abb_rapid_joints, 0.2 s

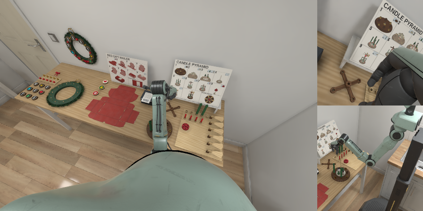R joints -19 19 113 -20 -100 25, 625 135 279, -1 0 -100, 96 -27 -1, 22, tips 19 27 149, 20 84 150, 8 52 89, -13 48 79. Torso joints 784. Base. Camera 100 23 936, 57 18 -80, 30 -95 0
MoveAbsJ [-19.4,19.4,112.9,-20.3,-100.4,25.3], vmax, fine, tool0;
g_MoveTo 21.8;
Set_thumb [19.4,27.5,148.5];
Set_index [20.3,84.3,150.0];
Set_middle [7.6,52.4,89.4];
Set_ring [-13.2,48.3,79.4];
Set_torso [784.2];
Set_base [0.0,0.0,0.0];

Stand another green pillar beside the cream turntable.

MoveAbsJ [-13.6,21.4,107.3,-17.2,-95.1,22.4], vmax, fine, tool0;
Set_thumb [19.5,27.4,148.5];
Set_index [20.1,84.2,149.9];
Set_middle [7.5,52.2,88.9];
Set_ring [-13.2,48.3,79.5];
